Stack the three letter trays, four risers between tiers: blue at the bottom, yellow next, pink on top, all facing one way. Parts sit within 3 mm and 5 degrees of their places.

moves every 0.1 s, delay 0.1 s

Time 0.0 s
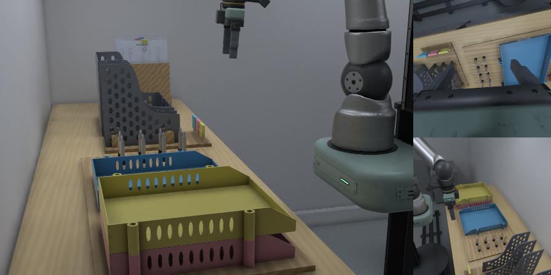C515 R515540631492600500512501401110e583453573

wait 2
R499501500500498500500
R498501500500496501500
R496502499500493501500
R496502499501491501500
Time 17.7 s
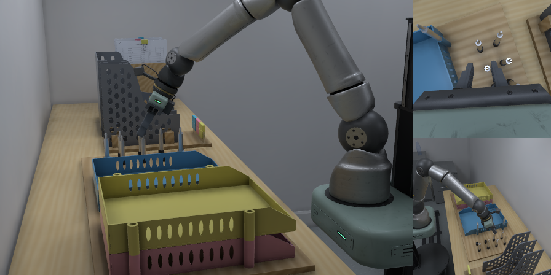C515 R451595617451587500500500600034e552497587

R495524502500500499500
R496516501
R498508500
hold
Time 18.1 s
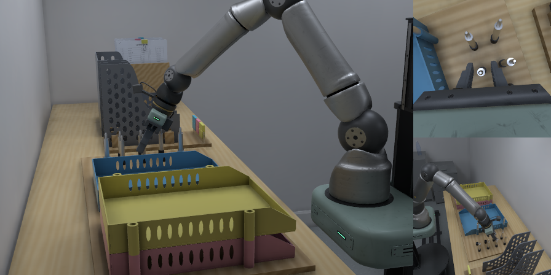C515 R450606619452588500500500600034e546502592

hold
hold
R500500500500500500466
hold
hold
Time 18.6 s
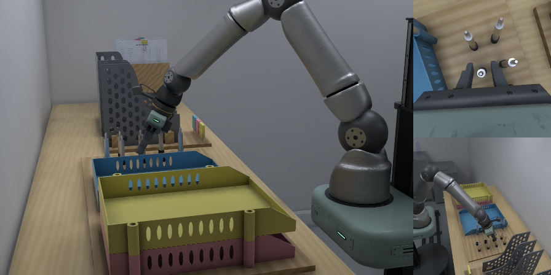C515 R450607619452588500500500600032e546502592

hold
R500495500
R500487500
R501479498
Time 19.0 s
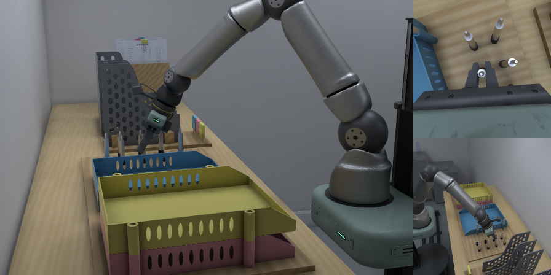C515 R450606619452588500500500600012e546502591

R503473495500499500500
R508471485500498500500
R515473471500497500500
R521479461500496500500
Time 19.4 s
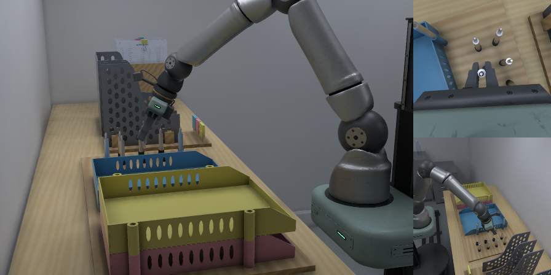C515 R452595616452588499499500600012e552497587

R524485457500496500500
R524490455500496500500
R524493455500496500500
R525496454500495499500
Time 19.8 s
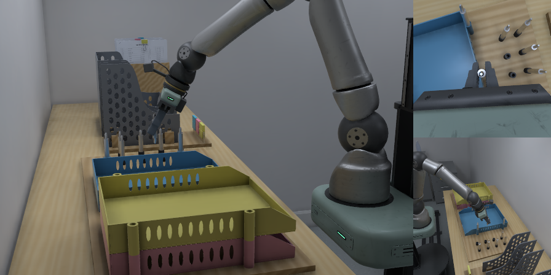C515 R462588598451587497493499600012e564490576

R525497454500495499500
R525498455499496500500
R525498454499496500500
R525499454500496499500
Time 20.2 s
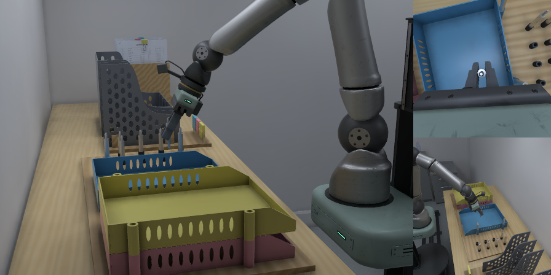C515 R473587578452587494486500599012e576486568

R525499454500496499500
R525500455500496500500
R524502454500496500500
R523506456499496500500
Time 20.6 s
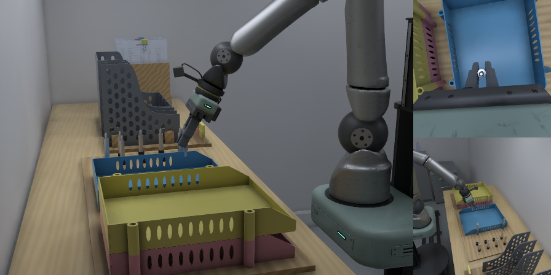C515 R484586558453588491481499598012e587485562

R522510459499496500500
R517512469500497500500
R509514483500498500500
R504512493
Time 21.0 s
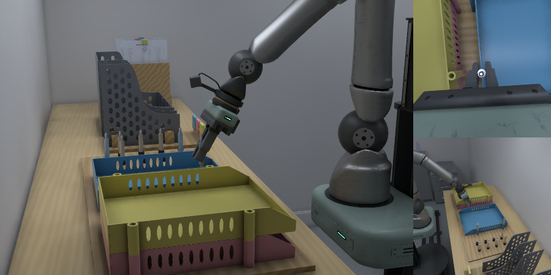C515 R493590541453587489475499597012e593485559

hold
hold
hold
R499506501
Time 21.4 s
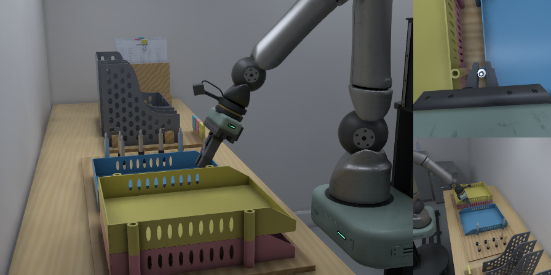C515 R495593539453587488475500597012e591485559

R499512501
R499514500
R500512500
R500507500
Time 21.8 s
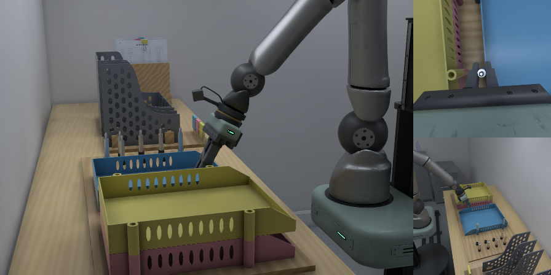C515 R494597539453588488475500597012e587485560

R500502500
hold
hold
R500501500500500500522
hold
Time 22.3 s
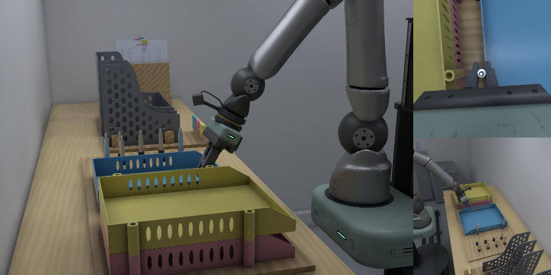C515 R494599539453588488475500597012e585485560

hold
hold
R500495500
R500486501
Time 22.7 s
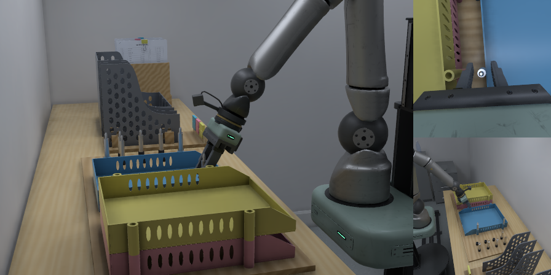C515 R494599539453588488475500597034e585485560

R499475503500501500500
R496464505500502500500
R491458511500503501500
R486459520500503501500e516501494
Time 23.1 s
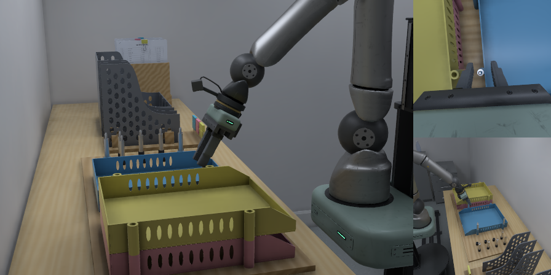C515 R493589540453588489476500597034e594485559

R480470530500503500500
R474484538500503500500
R471496541500503501500
R471503542500504501500
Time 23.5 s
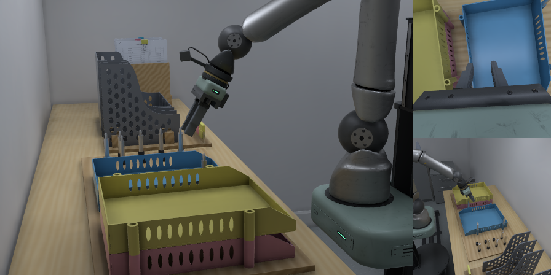C515 R485576552452587491480500598034e595485559

R471506543500504501500
R471506543500503501500
R472506543500503501500
R472506542500504500500
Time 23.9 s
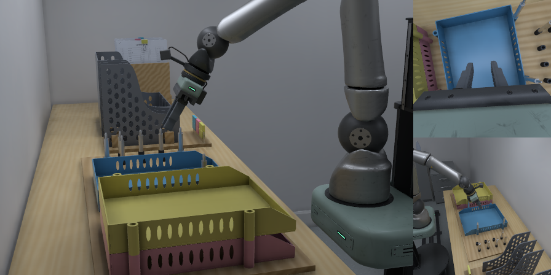C515 R474577569451587492485500599034e581485565

R471506542500504501500
R471506542500503501500
R472507542501503501500
R471507542501503501500
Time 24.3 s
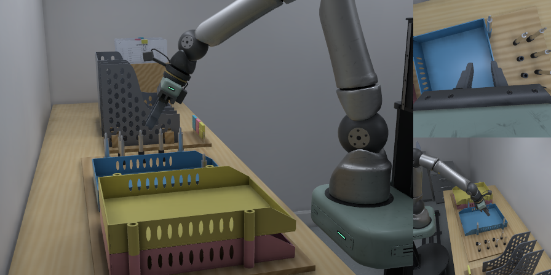C515 R459580590450586495491500600034e567489573

R471511541500503501500
R471517538500503501500
R473525532500504501500
R475534524500504501500
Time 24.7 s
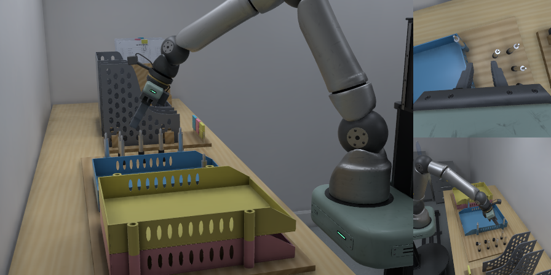C515 R446585607449586497495500600034e553495583

R479538516500503501500
R484535508500502501500
R490528503
R494521501500501500500
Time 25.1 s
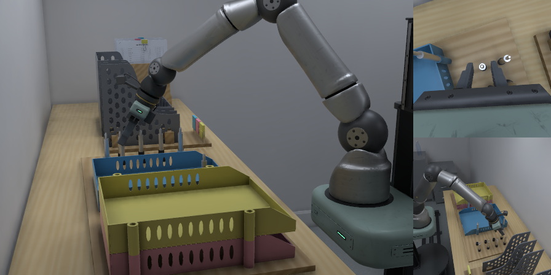C515 R437601615448586499499500600034e541504590

R497513500
hold
hold
hold
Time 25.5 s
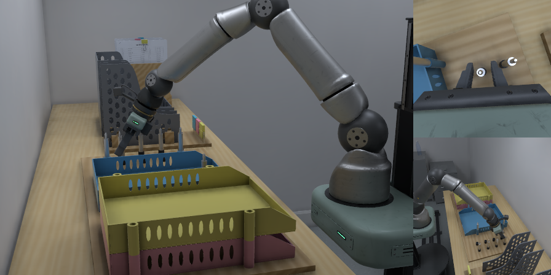C515 R435607615448586500500500600034e538507591

R500500500500500500466
hold
hold
hold
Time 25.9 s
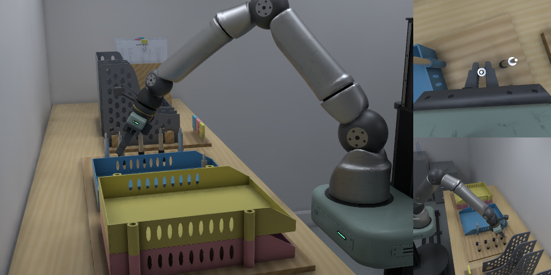C515 R435607615448586500500500600012e538507591

R500495500
R500487500
R500478499
R500471497500499500500
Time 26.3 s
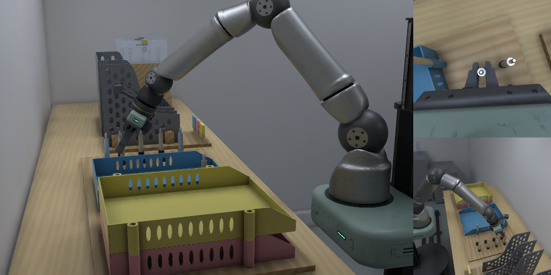C515 R435604615448586500500500600012e539506591

R501466488500497500500
R503464475500496500500
R504468462500496500500
R505477454500497500500
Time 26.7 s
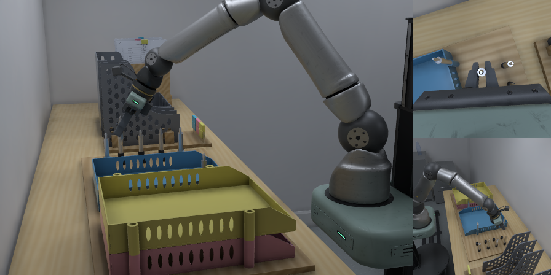C515 R436590610448585498497500600012e544501585

R505486450500497500500
R506492448500496500500
R506497448500496500500
R506500447500496500500
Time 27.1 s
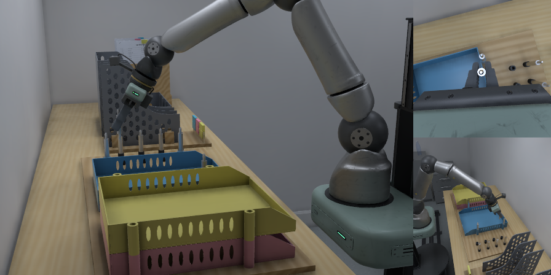C515 R438583588448585496491500600012e550496575

R506501447500496500500
R506502448500496500500
R506503448500496500500
R506504447499496499500
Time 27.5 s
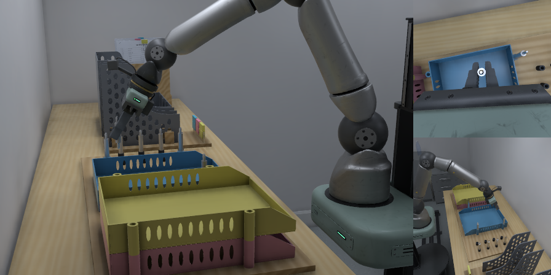C515 R441583565448585493486500599012e553493567

R506505447499496499500
R506507448500496500500
R505510450500496500500
R505513454500496500500
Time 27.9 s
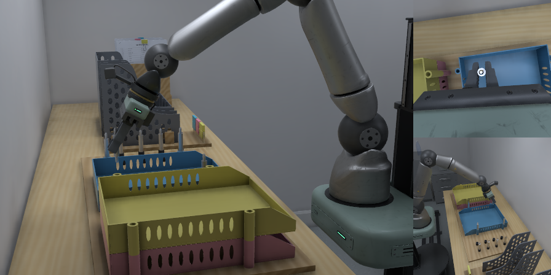C515 R444585542449586489480500598012e553493560

R504516465500497500500
R503516480
R501512492500499500500
R500505498
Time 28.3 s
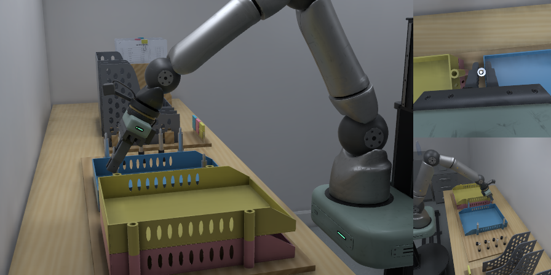C515 R446592527450586487476500597012e551495553

hold
hold
R500506500
R500512501
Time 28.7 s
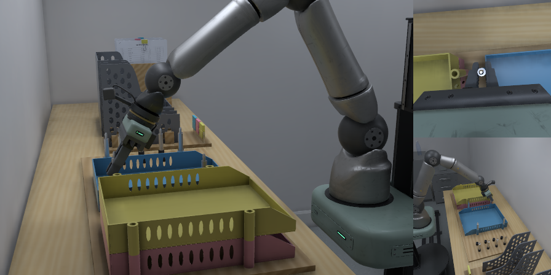C515 R446593526450586487475500597012e550495553

R499514501
R500512500
R500508500
hold
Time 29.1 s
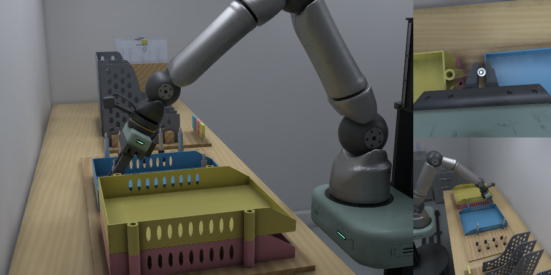C515 R446599526450586487475500597012e547497553

hold
R500501500500500500522
hold
hold
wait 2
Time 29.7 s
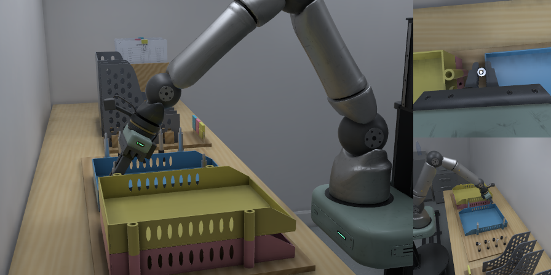C515 R446599526450585487475500597012e547497553

hold
R501495501
R504487501
R510476501
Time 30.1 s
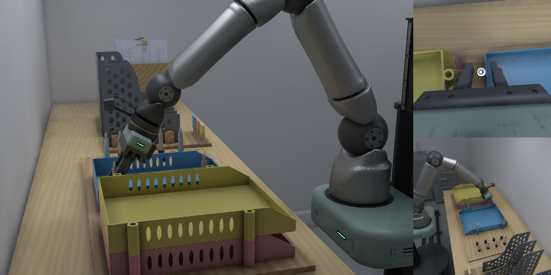C515 R446599526450585487475500597034e547497553

R516466501500500499500
R525463500
R535467498501500498500
R542477495
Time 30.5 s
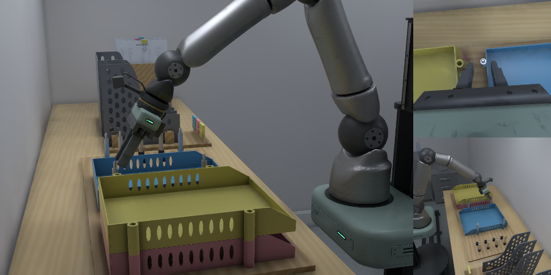C515 R453585527450586487475500597034e559491555

R547489493500500498500
R548501492500499498500
R545510490
R535514491501500499500
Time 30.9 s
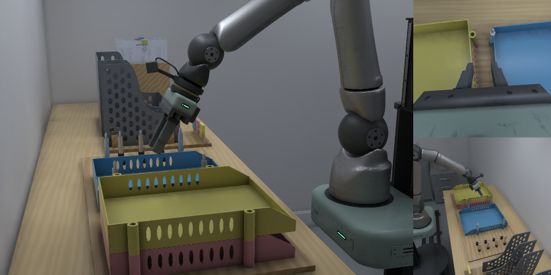C515 R473579524452587487475500597034e577486558

R522514493
R510511496500500499500
R503505498
hold
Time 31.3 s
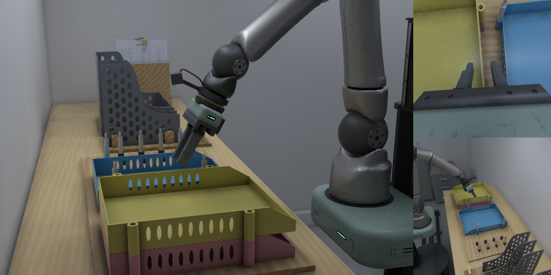C515 R484585521453587488474500597034e582485558

R500500500
hold
R498504499
R494512498
R489520497
